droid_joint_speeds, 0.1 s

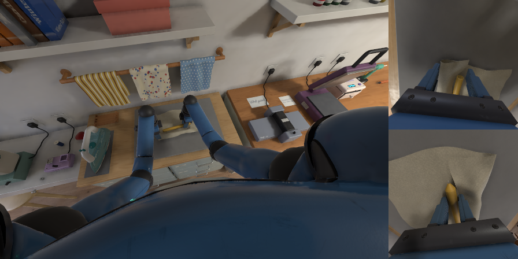R joints -13 24 73 12 -95 -80, 562 -57 885, -2 21 -98, -100 -8 0, 26. L joints -11 16 91 0 -107 -74, 520 128 914, 0 0 -100, 100 8 0, 62. Torso joints 756. Base. Camera 94 -15 1663, 47 -11 -88, -23 -97 0

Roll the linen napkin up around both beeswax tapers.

[0.00, -0.03, 0.25, -0.01, -0.18, 0.03, 0.63, 0.00, 0.00, 0.01, 0.00, 0.00, 0.00, 0.34, 0.000, 0.000, 0.000, 0.00]
